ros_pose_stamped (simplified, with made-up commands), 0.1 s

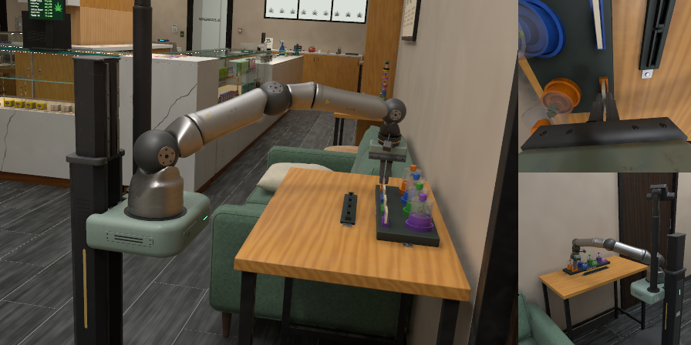R 628 412 59, -1 17 -99, -100 -4 0, 5. Base. Camera 588 -1315 488, -20 95 -25, 97 22 6
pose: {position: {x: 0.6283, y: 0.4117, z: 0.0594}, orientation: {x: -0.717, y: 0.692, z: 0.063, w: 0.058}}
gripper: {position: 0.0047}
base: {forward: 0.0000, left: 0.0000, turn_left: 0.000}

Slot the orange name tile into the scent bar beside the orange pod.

gripper: {position: 0.0217}
